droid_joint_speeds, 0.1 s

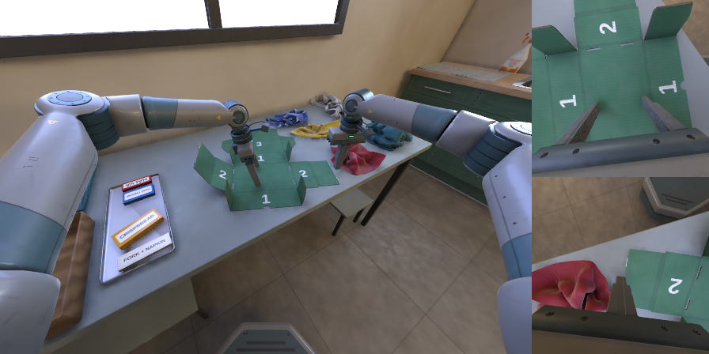R joints 92 39 -93 79 -89 90 -145, 708 -296 35, 0 -2 -100, -10 99 -2, 0. L joints 99 22 -106 86 -76 66 -24, 670 36 25, 2 -23 -97, -100 -10 0, 100. Torso joints 574. Base. Head 0 43. Camera 139 -2 505, 73 0 -68, 0 -100 0

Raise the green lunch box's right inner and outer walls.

[-0.05, -0.03, -0.01, -0.07, -0.02, -0.04, -0.04, 0.97, -0.05, -0.02, -0.01, -0.05, -0.01, -0.01, -0.04, 0.22, 0.000, 0.000, 0.000, 0.00, 0.00, 0.00]
